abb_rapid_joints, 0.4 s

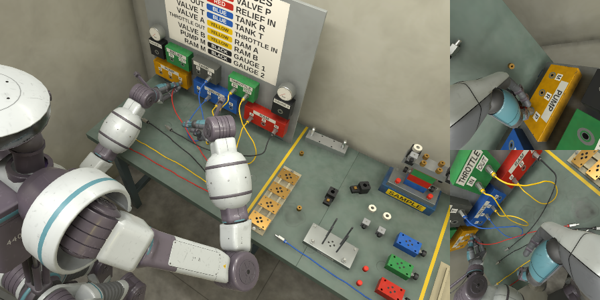R joints 46 38 -24 123 69 -88 122, 591 -68 1025, -5 93 -36, 41 -30 -86, 16, tips 22 33 153, 23 83 155, 9 54 93. L joints 35 0 -2 102 -5 -66 156, 839 213 903, 97 -23 -10, 0 -40 92, 0, tips 21 -53 151, 34 -76 154, 8 -61 152. Torso joints 501. Base. Camera -67 -651 2067, 50 32 -80, 56 -83 2
T_ROB_R: MoveAbsJ [46.2,38.4,-23.7,123.2,68.9,-88.3,122.0], vmax, fine, tool0;
T_ROB_R: g_MoveTo 15.7;
T_ROB_R: Set_thumb [21.5,32.5,152.7];
T_ROB_R: Set_index [22.9,83.3,154.8];
T_ROB_R: Set_middle [8.9,53.9,93.1];
T_ROB_L: MoveAbsJ [35.2,0.0,-1.6,101.5,-4.6,-65.9,156.2], vmax, fine, tool0;
T_ROB_L: g_MoveTo 0.0;
T_ROB_L: Set_thumb [21.3,-53.4,150.6];
T_ROB_L: Set_index [34.2,-75.5,154.5];
T_ROB_L: Set_middle [7.8,-61.3,152.1];
Set_torso [500.6];
Set_base [0.0,0.0,0.0];

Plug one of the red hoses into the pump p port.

T_ROB_R: MoveAbsJ [46.3,38.3,-23.8,122.9,68.8,-88.4,121.8], vmax, fine, tool0;
T_ROB_R: g_MoveTo 15.9;
T_ROB_R: Set_thumb [21.6,32.6,152.7];
T_ROB_R: Set_index [22.8,83.3,154.9];
T_ROB_R: Set_middle [8.9,54.0,93.3];
T_ROB_L: MoveAbsJ [36.7,0.4,-2.2,99.3,-5.5,-65.2,156.3], vmax, fine, tool0;
T_ROB_L: Set_thumb [22.2,-52.5,151.3];
T_ROB_L: Set_index [33.0,-72.5,153.2];
T_ROB_L: Set_middle [8.6,-64.4,153.1];
Set_base [0.2,0.0,0.0];
